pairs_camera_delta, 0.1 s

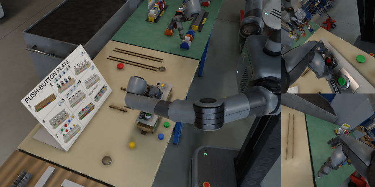R 215 -367 1557, 0 71 71, -45 -63 63, 96, tips 17 -13 122, 29 106 123, 6 107 125, -18 107 121. L 58 51 1255, 2 71 70, -54 59 -59, 26, tips 17 -17 108, 27 -75 109, 6 -44 75, -13 -41 67. Base. Camera 991, 0 -71 -71

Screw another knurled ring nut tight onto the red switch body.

R: position x=+0 y=+0 z=+0 | L: position x=+0 y=+2 z=-1 rotation rx=-0.1 ry=-20.8 rz=-19.6 grip=-1 thumb thumb_x=+0 thumb_y=+1 thumb_z=+0 index index_x=+0 index_y=+0 index_z=+0 middle middle_x=+0 middle_y=+0 middle_z=+0 ring ring_x=+0 ring_y=+0 ring_z=+0
